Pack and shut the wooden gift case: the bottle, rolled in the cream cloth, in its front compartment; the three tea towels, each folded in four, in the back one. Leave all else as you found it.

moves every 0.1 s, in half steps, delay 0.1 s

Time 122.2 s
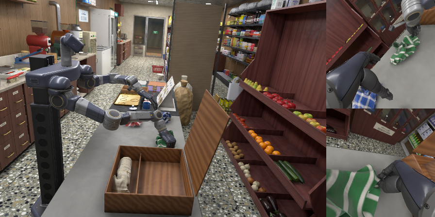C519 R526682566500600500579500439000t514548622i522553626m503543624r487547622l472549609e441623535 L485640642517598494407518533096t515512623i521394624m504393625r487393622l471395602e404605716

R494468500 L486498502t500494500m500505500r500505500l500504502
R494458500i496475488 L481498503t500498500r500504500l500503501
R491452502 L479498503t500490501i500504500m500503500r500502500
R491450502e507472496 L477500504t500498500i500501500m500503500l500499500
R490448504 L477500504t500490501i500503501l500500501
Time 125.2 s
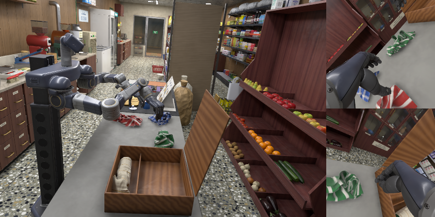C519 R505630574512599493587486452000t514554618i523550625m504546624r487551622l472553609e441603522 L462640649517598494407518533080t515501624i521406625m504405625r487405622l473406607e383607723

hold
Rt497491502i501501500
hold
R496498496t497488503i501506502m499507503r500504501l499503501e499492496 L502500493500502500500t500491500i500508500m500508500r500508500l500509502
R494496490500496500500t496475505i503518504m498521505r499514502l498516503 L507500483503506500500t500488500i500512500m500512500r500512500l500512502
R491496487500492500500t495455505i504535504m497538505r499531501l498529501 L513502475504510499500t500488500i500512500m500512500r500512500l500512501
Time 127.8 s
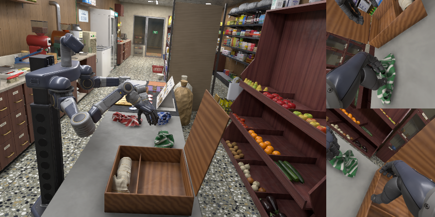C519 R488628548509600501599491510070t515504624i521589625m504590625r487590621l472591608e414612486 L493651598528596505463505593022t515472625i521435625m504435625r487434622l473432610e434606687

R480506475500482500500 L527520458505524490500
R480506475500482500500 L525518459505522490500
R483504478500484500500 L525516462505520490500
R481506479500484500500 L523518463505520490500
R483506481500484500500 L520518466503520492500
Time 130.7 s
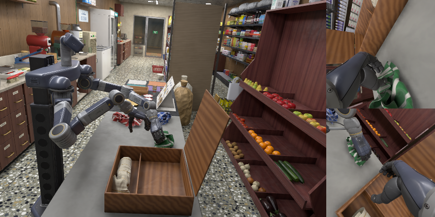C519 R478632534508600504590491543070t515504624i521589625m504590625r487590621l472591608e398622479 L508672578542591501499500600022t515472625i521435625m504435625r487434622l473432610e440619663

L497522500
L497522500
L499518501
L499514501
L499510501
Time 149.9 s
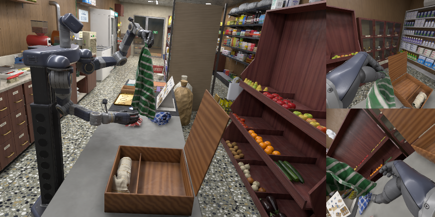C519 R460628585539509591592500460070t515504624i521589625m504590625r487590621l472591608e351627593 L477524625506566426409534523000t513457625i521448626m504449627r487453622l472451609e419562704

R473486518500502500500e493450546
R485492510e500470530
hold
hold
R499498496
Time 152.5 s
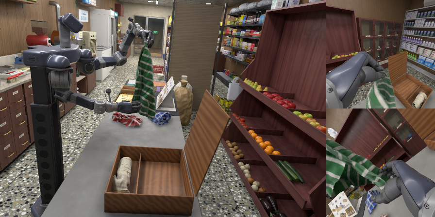C519 R462620606540509591591500459070t515504624i521589625m504590625r487590621l472591608e347615603 L477524625506566426409534523000t513457625i521448626m504449627r487453622l472451609e419562704

R497500497
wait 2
Rt500506500i500495500m500495500r500494500l500492501
hold
Rt500506500i500495500m500495500r500495500l500494500
Rt500505500i500495500m500495500r500495500l500496500
Rt500505500i500495500m500495500r500495500l500495500
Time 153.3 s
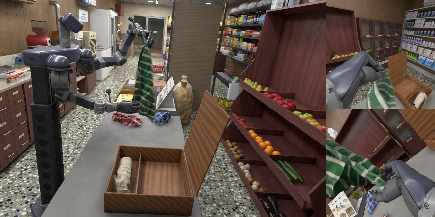C519 R462620606540509591591500459057t515511624i521583625m504583626r488583621l472582609e347615603 L477524625506566426409534523000t513457625i521448626m504449627r487453622l472451609e419562704

Rt500504500i500495500m500495500r500495500l500495500
Rt500504500i500495500m500495500r500495500l500495500
Rt500504500i500495500m500495500r500495500l500495500
Rt500504500i500495500m500494500r500495500l500495500
Rt500504500i500495500m500494500r500495500l500495500
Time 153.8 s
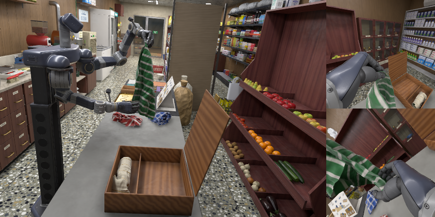C519 R462620606540509591591500459042t515518624i521575625m504575626r488574621l472574609e347615603 L477524625506566426409534523000t513457625i521448626m504449627r487453622l472451609e419562704

Rt500504500i500495500m500494500r500495500l500495500
Rt500504500i500495500m500494500r500495500l500495500
Rt500504500i500495500m500494500r500496500l500495500
Rt500504500i500495500m500494500r500496500l500495500
Rt500504500i500495500m500494500r500496500l500495500
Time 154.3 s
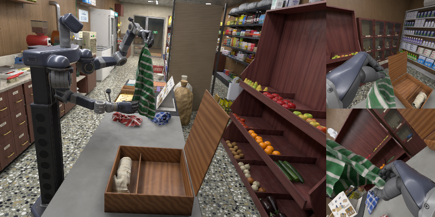C519 R462620606540509591591500459027t515523624i521567625m504565626r488567621l472566609e347615603 L477524625506566426409534523000t513457625i521448626m504449627r487453622l472451609e419562704

Rt500504500i500495500m500494500r500496500l500495500
Rt500504500i500495500m500494500r500496500l500495500
Rt500504500i500495500m500494500r500496500l500495500
Rt500505500i500495500m500494500r500496500l500495500
Rt500505500i500495500m500494499r500496500l500495500
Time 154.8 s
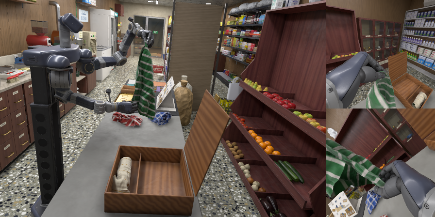C519 R462620606540509591591500459013t515530624i521559626m504555626r488561621l472557609e347615603 L477524625506566426409534523000t513457625i521448626m504449627r487453622l472451609e419562704

Rt500505500i500494500m500494499r500495500l500495500
Rt500505500i500494500m500494500r500495500l500495500
Rt500505500i500494499m500495500r500495500l500495500
Rt500505500i500494499r500495500
Rt500505500i500495499r500495500
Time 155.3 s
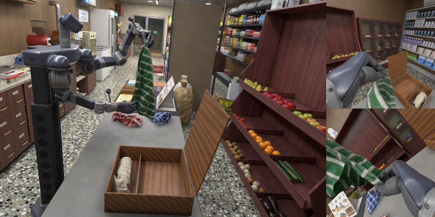C519 R462620606540509591591500459000t515536625i521551626m504548626r488553622l472550609e347615603 L477524625506566426409534523000t513457625i521448626m504449627r487453622l472451609e419562704

Rt500507500r500495500
Rt500504499i500497499r500495500
Rt501513496i499493497m501496498r500497500
Rt502521493i499489496m501494497
Rt502526490i499487495m501493496
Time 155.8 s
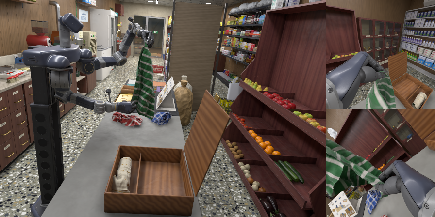C519 R462620606540509591591500459000t515536626i521549625m504548626r487547622l472549609e347615603 L477524625506566426409534523000t513457625i521448626m504449627r487453622l472451609e419562704

hold
Rm500494497
hold
hold
hold
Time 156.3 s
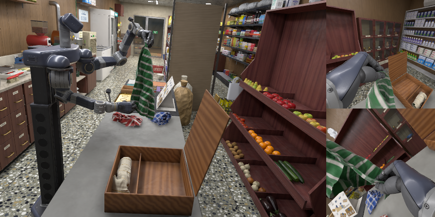C519 R462620606540509591591500459000t515538625i525549625m503547625r488547622l472549609e347615603 L477524625506566426409534523000t513457625i521448626m504449627r487453622l472451609e419562704

hold
hold
hold
hold
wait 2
R503500489 L497508500
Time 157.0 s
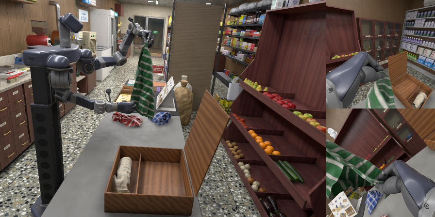C519 R462620606540509591591500459000t515538625i525549625m503547625r488547622l472549609e347615603 L477524625506566426409534523000t513457625i521448626m504449627r487453622l472451609e419562704

R508502479 L496516501
R511504474497498500500 L497522503
R514506471 L497526503
R516506467499496501500 L496530504e491524511
R516504464497496503500 L494532505e491528511
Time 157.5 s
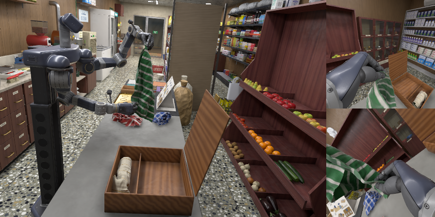C519 R465621600539511591592500460000t515538625i525549625m503547625r488547622l472549609e354621601 L477529626506566425409534523000t513457625i521448626m504449627r487453622l472451609e417567706

R518504463 L495534507e492532509
R519506461497498500500e546530483 L495536507e490532509
R522508459497496500500e551538479 L494540505e488532511
R522506456496496501500e550540469 L495540507e488534508
R523504453496496501500e540544451 L495540507e488536508
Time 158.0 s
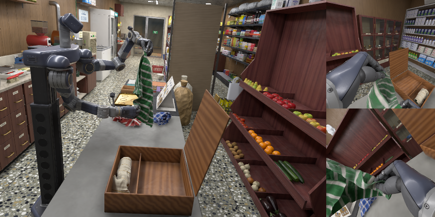C519 R470623591536514592593500463000t515538625i525549625m503547625r488547622l472549609e364627597 L476539628506566426409534523000t513457625i521448626m504449627r487453622l472451609e415575709

R520506453496496501500e531552432 L494544505e485538508
R517504453493494501500e524552422 L494544508
R514502458492494500500e520546418 L494542508501500501500
R509500468492496500500e505542412 L494530505
R503498479494496500500e490538407 L494520503503498500500
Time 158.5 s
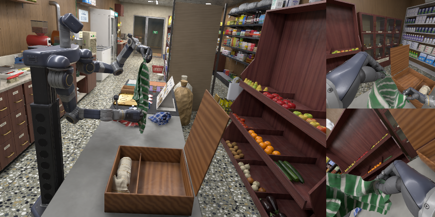C519 R476624579531521593595498469000t515538625i525549625m503547625r488547622l472549609e372643574 L475552631506567426409534523000t513457625i521448626m504449627r487453622l472451609e410586711

R491510487497496503500e472532396 L494514500
R482526486495498507500e455526369 L494514500
R491512484494498503500e470516337 L496514501
R507478481493496495500e505500340 L494518503
R507472475489492494500 L494530505503498500500
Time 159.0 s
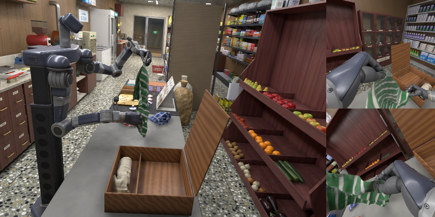C519 R475628575528526593596500472000t515538625i525549625m503547625r488547622l472549609e365648545 L475556632507567426409534522000t513457625i521448626m504449627r487453622l472451609e408588712

R497484470483490496500 L493538507504496502500
R492492467480488499500 L491542508
R489492470480488499500 L490540509503498500500
R489494467482488500500 L490540509504498499500
R489494467482488500500 L491542508506496500500
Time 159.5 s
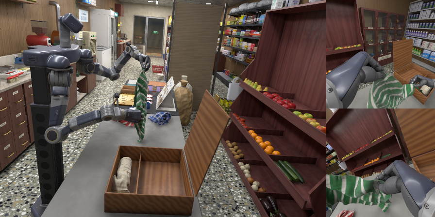C519 R475624567520539590598494481000t515538625i525549625m503547625r488547622l472549609e370644520 L473566634508569428408533521000t513457625i521448626m504449627r487453622l472451609e404596712

R491494465480488499500 L491542508504496502500
R490494468479488500500 L491542508504498502500e474526501
R492492470479488500500 L491542508504498502500e474524501
R492488473480488499500 L491538508503496500500e476524500
R491482475482490498500 L492532509503496500500
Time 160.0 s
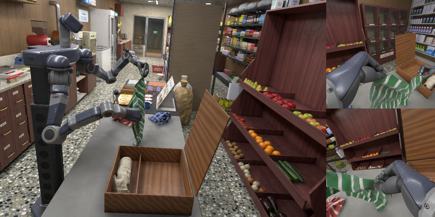C519 R472623558510556582599492494000t515538625i525549625m503547625r488547622l472549609e374637506 L472578636509572431407531520000t513457625i521448626m504449627r487453622l472451609e397604712

R493476480480490496500 L492524509504498502500
R492468485481492493500 L492516509506498500500
R495460488482492492500 L494510511506498500500
R496454493482492492500e529456458 L494506511504498502500
R497450497482494492500 L495502510
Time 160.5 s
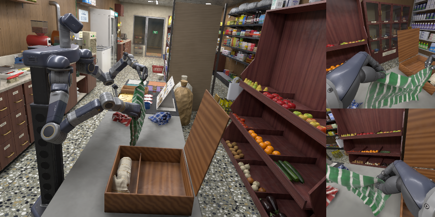C519 R471615553506571570599486506000t515538625i525549625m503547625r488547622l472549609e381626493 L470585640511574434406530518000t513457625i521448626m504449627r487453622l472451609e392607712

R496450498482494492500 L497500508503498500500
R497452500484494491500 L497498511504496502500
R499454499485494492500 L495498510
R499456499485494492500 L495498510503498500500
R497456497485496492500 L497498508503498500500
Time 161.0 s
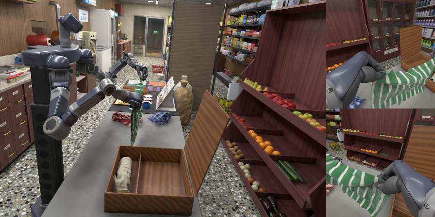C519 R471602552508581558597481514000t515538625i525549625m503547625r488547622l472549609e390615485 L470585642511576436406528517000t514457625i521448626m504449627r487453622l472451609e391606713

R496458498485496492500e522454480 L497498508504498502500
R496460498488496492500e519456483 L497498508
R497464500489496494500 L495498507501498501500
R497466500489496494500 L495498507501498501500
R499468499489496494500 L497498505503498500500
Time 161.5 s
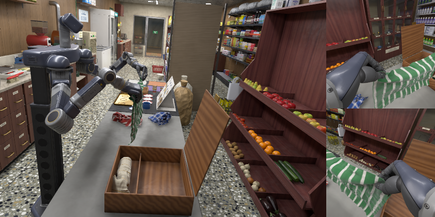C519 R470592551511587548595477520000t515539625i525549625m503547625r488547622l472549609e395604481 L469585644512578438405527516000t514457625i521448626m504449627r487453622l472451609e391605714

R499470499489496494500 L497498505
R497474500490496495500 L496498504503500500500
R496476498492496497500 L496498504
R496482498495498497500 L497498503
L497500503
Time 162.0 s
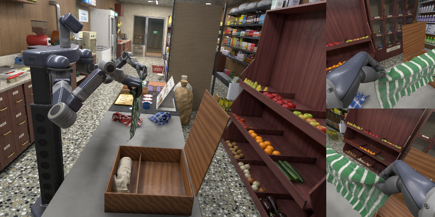C519 R471585551514591540593474526000t515539625i525549625m503547625r488547622l472549609e399597480 L469585646512579440405526516000t514457625i521448626m504449627r487453622l472451609e390604715

hold
hold
hold
hold
hold
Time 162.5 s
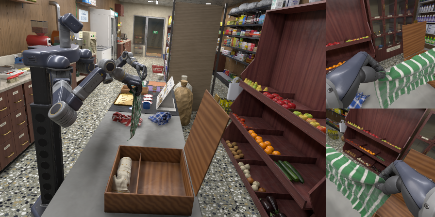C519 R470585551514591540593474526000t515539625i525549625m503547625r488547622l472549609e399597480 L469585646512579440405526516000t514457625i521448626m504449627r487453622l472451609e390604715

L499498501
hold
hold
hold
hold
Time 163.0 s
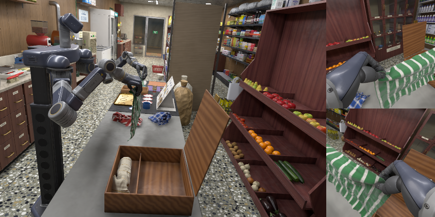C519 R470585551514591540593474526000t515539625i525549625m503547625r488547622l472549609e399597480 L469585646512579440405526516000t514457625i521448626m504449627r487453622l472451609e390604715

hold
hold
R507500502499500499500 L507500502500498500500
R515502502 L515504502501498499500
R522504504499502499500 L521506503
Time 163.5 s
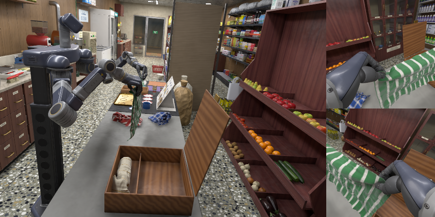C519 R472585551515591539593474526000t515539625i525549625m503547625r488547622l472549609e400597480 L471585647512579440405526515000t514457625i521448626m504449627r487453622l472451609e391604714

R525506504499502499500 L525506504501498499500
R528506504497502497500e514490504 L528504504503498497500
R528506504497502497500 L528504504503498497500
R531506505497504497500 L531506505503498497500e514490498
R532506506 L534508505503498497500
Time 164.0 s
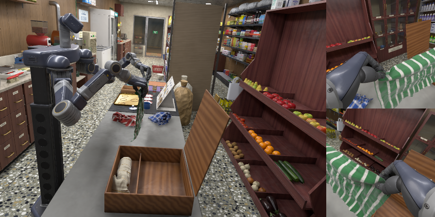C519 R479587552516591537593473525000t515539625i525549625m503547625r488547622l472549609e403596481 L478587647514580442405527515000t514457625i521448626m504449627r487453622l472451609e394604713

R535508506497502497500 L535508506503498497500
R538508506497504497500 L538508506503496497500
R541508507497504497500 L541508507503496497500
R544508507497504497500 L542508505503498497500
R544510507496504496500 L542510505503498497500
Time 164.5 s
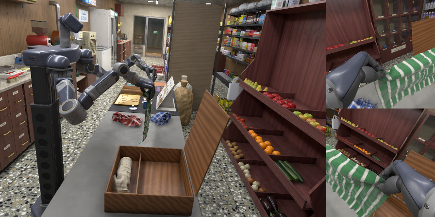C519 R491589554520592535593472523000t515539625i525549625m503547625r488547622l472549609e410595485 L490590649517581444405529513000t514457625i521448626m504449627r487453622l472451609e401602711

R544512507 L544510507503496497500
R545514505497504497500e523494514 L545512505504496496500e523494490
R547516504497504497500 L547516504e525494489
R547520504496504496500 L547520504503498497500e526494487
R547522504496504496500 L547522501
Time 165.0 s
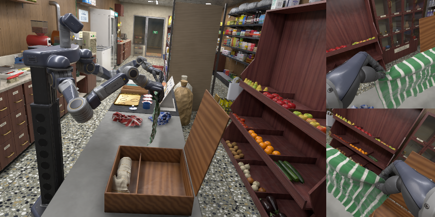C519 R505594555523592531593470521000t515539625i525549625m503547625r488547622l472549609e416594490 L503594651520582447405530512000t514457626i521448626m504449627r487453622l472451609e407600708

R545526503496506498500 L547526501501498499500
R545528500496506498500 L547528501
R547530501496506498500 L547530501504498499500
R545530503496506498500 L545530500
R537534502496506498500e517500519 L537534499
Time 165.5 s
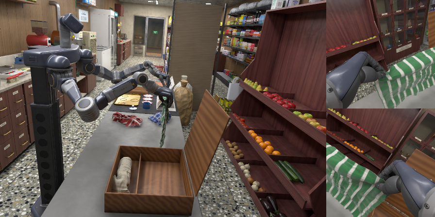C519 R517601555525593527594469518000t515539625i525549625m503547625r488547622l472549609e421594495 L515601651521583449406531512000t514457626i521448626m504449627r487453622l472451609e413601704

R525538501493508498500 L524538500504498499500
R506540500492510497500 L506542500
R487544501490510498500 L487544498504498499500e487520501
R469544501490510498500 L470544500504498499500e474526507
R457542500493508498500 L459542499504498499500e467530508
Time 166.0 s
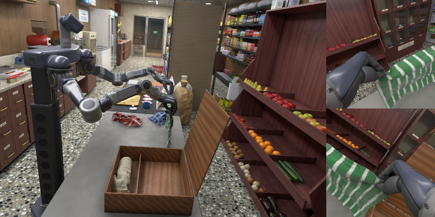C519 R521613556528594517594470512000t515539625i525549625m503547625r488547622l472549609e422599497 L520614651522585452406531512000t514457626i521448626m504449627r487453622l472451609e413606701

R453540499494506500500 L453540499
R451538499494506500500 L451538499503500500500
R449538500494506500500 L449536497503500500500
R449538500494506500500 L449536497503500500500
R449536500e469528493 L449536500503500500500
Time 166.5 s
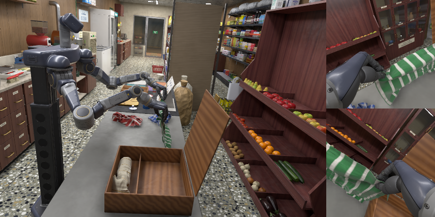C519 R509624556530595510595469508000t515539625i525549625m503547625r488547622l472549609e413609495 L508624651523586455406531512000t514457626i521448626m504450627r487453622l472451609e400616703

R449534500497504500500e469526493 L449534500
R451534499496506501500 L451534499503500500500e455528497
R451536499496504501500 L451534499e453526496
R452536500496504501500 L452534500503500500500e455528492
R453534499496504501500 L453534499e454528487
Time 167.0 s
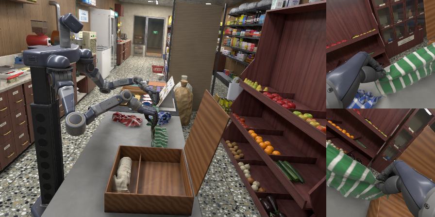C519 R497633555531595506595469505000t515539625i525549625m503547625r488547622l472549609e405615494 L496633651523587456406531512000t514457626i521448626m504450627r487453622l472451609e389623702

R453532499497504500500 L453532499503500500500e454528485
R456530499497504500500 L455532497503498500500e454526482
R456530499496504501500 L456530499
R456530499496504501500 L457530500503500500500
R459530499 L459530499
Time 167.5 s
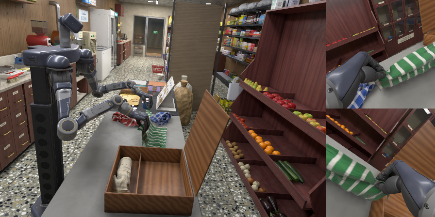C519 R484643555531595501595469502000t515539625i525549625m503547625r488547622l472549609e393625495 L483643651524588458406531511000t514457626i521448626m504450627r487453622l472451609e373632696

R460528501 L460526498503500500500
R462526499 L460524498
R463524498500502500500e462512499 L462524499503500500500
R465522499e466508498 L465524499
R466522501 L465522499501500501500
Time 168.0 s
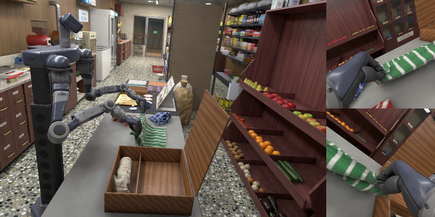C519 R474651555531595500595469501000t515539625i525549625m503547625r488547622l472549609e382629496 L472651650525588460406532512000t514457626i521448626m504450627r487453622l472451609e361638688

R467520500 L467520500501500501500
R470520497 L470518500503500500500e469500493
R472518498 L475516499e471490510
R475516499 L476516500e473480524
R479514500 L476514500503500500500e476468540
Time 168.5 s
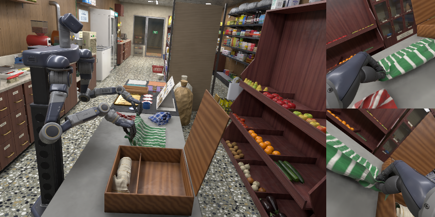C519 R466656555531595501595469501000t515539625i525549625m503547625r488547622l472549609e373629495 L465656650525589462406531512000t514457626i521448626m504450627r487453622l472451609e352636687

R482512500 L479512500e483464547
R487506501 L487506501e492474534
hold
L499500499
hold
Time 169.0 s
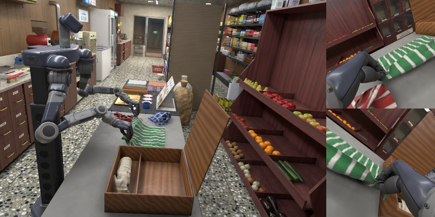C519 R463658555531595500595469501000t515539625i525549625m503547625r488547622l472549609e371629495 L461658650525589463406531512000t514457626i521448626m504450627r487453622l472451609e350631694

hold
hold
hold
R507494499 L506494500e512498508
R516490499499500501500 L516488499501498501500e525498513
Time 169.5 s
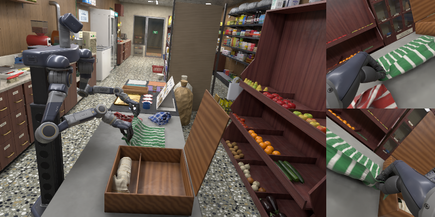C519 R463658555530595500595470501000t515539625i525549625m503547625r488547622l472549609e372629495 L462658650525589463406531512000t514457626i521448626m504450627r487453622l472451609e351631695

R521488500500500503500 L521486500503498503500
R524486500500500503500 L525484501503500503500
R528482499498500504500 L530482500503500503500
R533482500498500504500 L531482499504498504500
R535486501501500504500 L534486499504498504500
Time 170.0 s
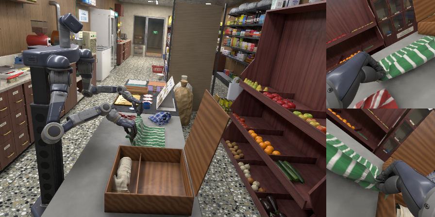C519 R470655555527596500596473501000t515539625i525549625m503547625r488547622l472549609e381630497 L469655650522591465405528512000t514457626i521448626m504450627r487453622l472451609e362631697

R538490501500500506500 L538490501504500504500
R543496500500500506500 L544496501503500506500
R547502501500500506500 L547502501504498507500
R548506500501500507500e554480503 L548506500504498507500
R551508500501500507500e554476503 L548508500504500507500
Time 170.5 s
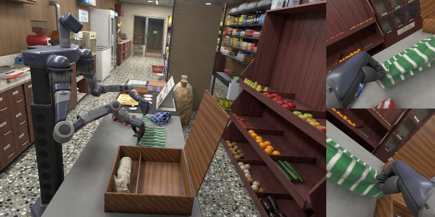C519 R482654556521598500598479501000t515539625i525549625m503547625r488547622l472549609e394626498 L481654651516593468403521512000t514457625i521448626m504450627r487453622l472451609e378628700

R551510500498500507500e552478507 L549510501505500506500
R548514500498500507500e549480510 L549512501505498506500
R545518500501500507500 L548518500504498507500
R545524500501500507500 L544524498504500507500
R543528500501500507500 L541528501503500506500
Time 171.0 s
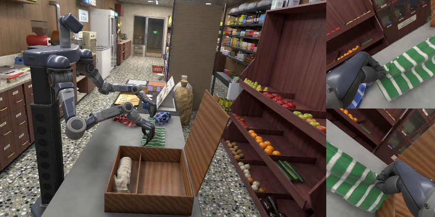C519 R496658556513599500599487501000t515539625i525549625m503547625r488547622l472549609e407621501 L494658651509595472402513512000t514457625i521448626m504449627r487453622l472451609e394623700

R540530499500500508500 L541530501504498504500
R538530501498500507500 L538530501505498506500e549480489
R537530499500500506500 L537528499504500507500
R534530499501500507500 L533528500504500507500i498515494
R530528500500500508500 L530530500504500507500
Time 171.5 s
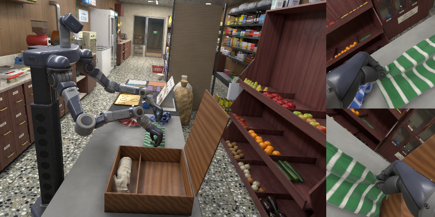C519 R507667556506600500600494501000t515539625i525549625m503547625r488547622l472549609e416618506 L505667651502597475401506513000t514457625i521448626m504449627r487453622l472451609e406618696

R525528501500500508500 L527530500504500507500
R521528500501500507500e528486523 L523528498505500509500
R520526498500500506500 L518526500505500506500
R517524498500500506500 L517522501504500504500
R516520499500500506500 L514520501503498506500
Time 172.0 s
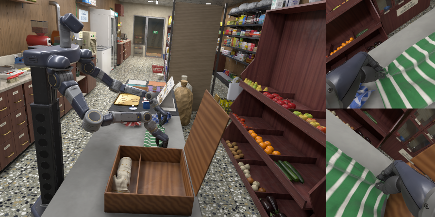C519 R514675556498600500600502501000t515539625i525549625m503547625r488547622l472549609e423615512 L512675651495598479401498513000t513457625i520448626m504450627r487453622l472451609e415616690

R513514499498500504500 L510514499504500504500
R506508500 L504508499503500503500
R499502499500500500500
L497498500
R496498498
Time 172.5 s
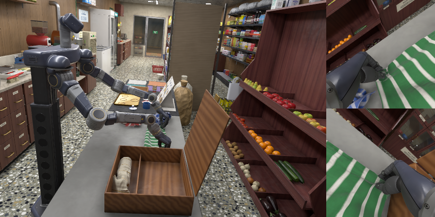C519 R516678556495600500600505501000t515539625i525549625m503547625r488547622l472549609e425615515 L515678651492598480401494512000t513457625i520448626m504450627r487453622l472451609e418615688

hold
hold
R497500500
R497500500
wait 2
Rt502519492i495490496m501497497r500502500l500501500 Lt504479492i500513495m500507496r500498500l500498501
Rt501506497i496500499m500507500r500508500l499507501 Lt503494497i501499500m500497498r499489501l499491502
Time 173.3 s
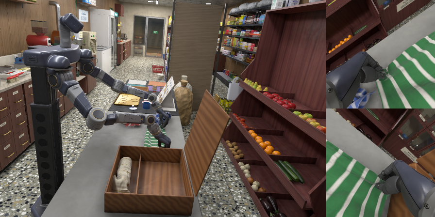C519 R516678556495600500600505501000t515539625i525549625m503547625r488547622l472549609e425615515 L514678651492598480401495512000t513457625i520448626m504450627r487453622l472451609e418615688

Rt500491499i497513500m500515500r499518501l499517501 Lt502512499i501488500m500486499r499485500l499484501
Rt501486500i498516500m501517500r500521501l500519500 Lt501519499i500484500m501483499r500484500l500483500
Rt501485501i499518500m501514500r500513500 Lt501521499i500481499m501485499r501491499l501489499
Rt500492500i499511499m500509500r501506499l501507499 Lt500511500i500492499m501493500r501492499l501493499
Rt500497500r500502499 Lt500503500i500499499m500498500l501496499
